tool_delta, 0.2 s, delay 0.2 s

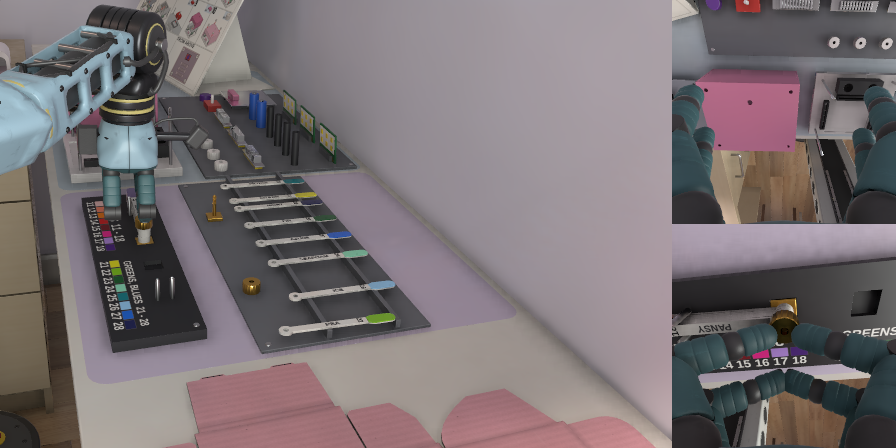R -218 402 803, -3 100 -1, 29 0 -96, 8, tips 19 -12 109, 19 13 109, -19 6 108, -19 -5 107. L -259 192 1292, 0 100 0, 38 0 -92, 112, tips 19 66 131, 19 -66 131, -19 -66 131, -19 66 131. Base. Camera 1216, 3 43 90, 100 -8 0

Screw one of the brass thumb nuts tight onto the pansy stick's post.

R500497501500500516492t500508494i500488491m500490492r500509492 L500500500 B500500500
